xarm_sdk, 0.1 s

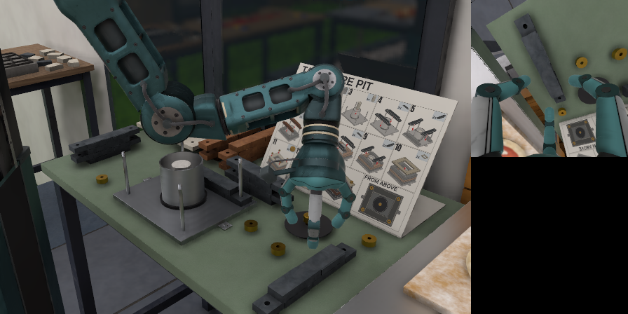R 479 -56 113, 0 1 -100, 21 98 1, 73, tips 0 -45 152, 39 22 153, -38 22 152. Base. Camera 332 -779 603, 1 90 -44, 100 -2 -2
arm.set_servo_cartesian([478.8, -55.7, 113.5, 179.5, -0.1, 167.9])
arm.set_gripper_position(417)
arm.move_thumb(0.0, -44.6, 152.5)
arm.move_index(38.9, 22.5, 152.6)
arm.move_middle(-38.3, 22.1, 152.2)
base.move(0.0, 0.0, 0.0)

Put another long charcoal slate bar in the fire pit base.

arm.set_servo_cartesian([479.0, -74.2, 84.5, 179.9, 0.2, 161.6])
arm.set_gripper_position(419)
arm.move_thumb(0.0, -44.1, 152.5)
arm.move_index(38.4, 22.3, 152.7)
arm.move_middle(-38.2, 22.0, 152.2)
